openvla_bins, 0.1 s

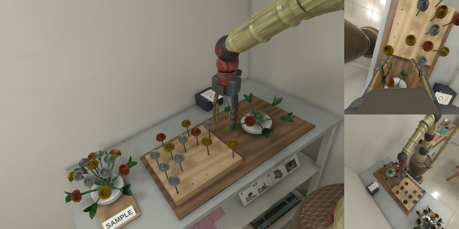R 204 16 852, 9 83 55, -76 -30 58, 56. Base. Camera 761, -20 -78 -59

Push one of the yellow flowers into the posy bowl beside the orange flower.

118 134 129 118 128 138 107 128 128 128
